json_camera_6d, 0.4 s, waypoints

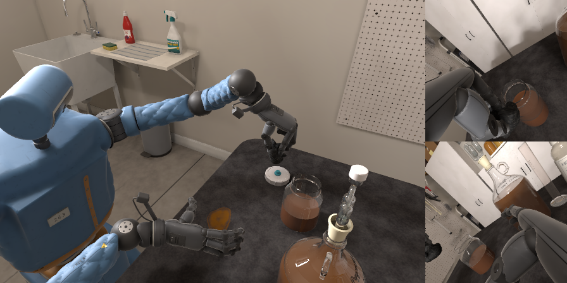R 12 186 720, 68 -28 68, 73 38 -57, 96, tips 17 -37 106, 32 130 106, 6 131 107, -20 131 104. L 194 23 809, 11 83 55, -95 -7 30, 13, tips 15 -18 124, 23 -47 123, 6 -49 126, -14 -43 56. Camera 722, -2 -82 -57
{"right": {"position": [0.012, 0.186, 0.720], "rotation": [0.104, -0.881, -0.461, 0.725, 0.384, -0.571], "gripper": 0.096, "thumb": [0.017, -0.037, 0.106], "index": [0.032, 0.130, 0.106], "middle": [0.006, 0.131, 0.107], "ring": [-0.020, 0.131, 0.104]}, "left": {"position": [0.194, 0.023, 0.809], "rotation": [-0.285, 0.556, -0.781, -0.953, -0.073, 0.296], "gripper": 0.013, "thumb": [0.015, -0.018, 0.124], "index": [0.023, -0.047, 0.123], "middle": [0.006, -0.049, 0.126], "ring": [-0.014, -0.043, 0.056]}}

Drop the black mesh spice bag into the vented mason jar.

{"right": {"position": [0.011, 0.186, 0.720], "rotation": [0.103, -0.881, -0.461, 0.726, 0.384, -0.571], "gripper": 0.096, "thumb": [0.017, -0.037, 0.106], "index": [0.032, 0.130, 0.107], "middle": [0.006, 0.131, 0.107], "ring": [-0.021, 0.131, 0.104]}, "left": {"position": [0.277, 0.056, 0.768], "rotation": [-0.294, 0.557, -0.777, -0.943, -0.038, 0.329], "gripper": 0.000, "thumb": [0.018, -0.037, 0.120], "index": [0.023, -0.042, 0.121], "middle": [0.006, -0.041, 0.121], "ring": [-0.013, -0.042, 0.057]}}
